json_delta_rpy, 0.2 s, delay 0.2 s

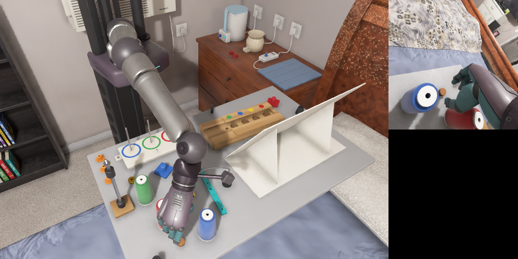R 763 -285 64, -5 -2 -100, 50 -87 -1, 23, tips 15 20 124, 15 74 125, 6 43 74, -9 40 66, -21 39 60. Base. Camera 1052 -483 754, -55 48 -68, 66 75 -1

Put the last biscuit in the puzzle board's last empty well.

{"arm": {"position": {"x": -0.3, "y": 0.4, "z": 0.0}, "rotation": {"roll": -0.2, "pitch": 0.0, "yaw": 0.1}}}
